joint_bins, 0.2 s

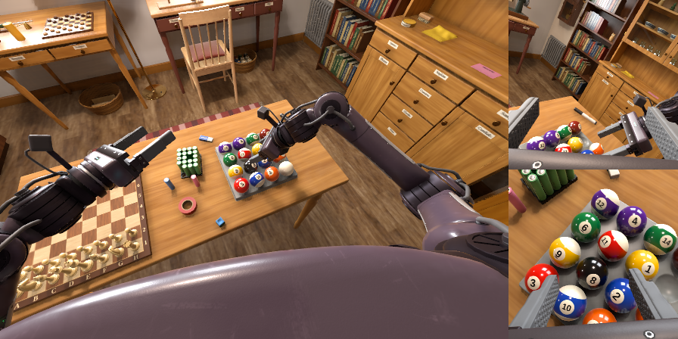R joints 36 41 -38 107 -73 -28 -112, 512 -89 151, 34 44 -83, 82 -57 4, 72. L joints -27 34 27 144 -42 0 -103, 438 158 355, 74 -67 -7, -59 -70 39, 110. Torso joints 754. Camera 122 -11 670, 52 -9 -85, -16 -99 0

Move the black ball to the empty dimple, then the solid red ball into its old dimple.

159 114 88 94 124 132 131 167 128 128 128 129 128 128 129 255 127
